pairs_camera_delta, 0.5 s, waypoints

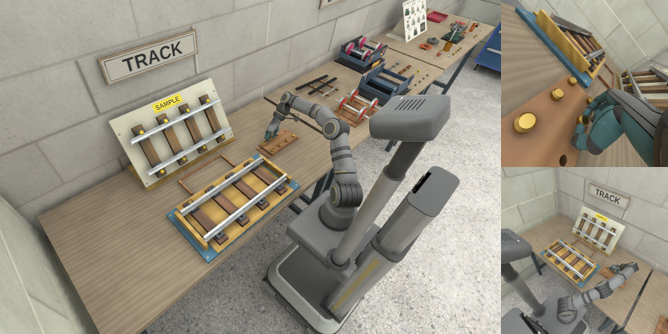R 101 -137 1415, -9 69 71, -71 46 -53, 8, tips 14 24 90, 15 51 92, 5 37 60. Base. Camera 969, 4 -67 -74

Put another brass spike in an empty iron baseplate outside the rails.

position x=+0 y=-11 z=-14 grip=-8 thumb thumb_x=+1 thumb_y=+3 thumb_z=-2 index index_x=+1 index_y=-5 index_z=-2 middle middle_x=+0 middle_y=+0 middle_z=-5 | base forward=+0 left=+0 turn_left=+0.0
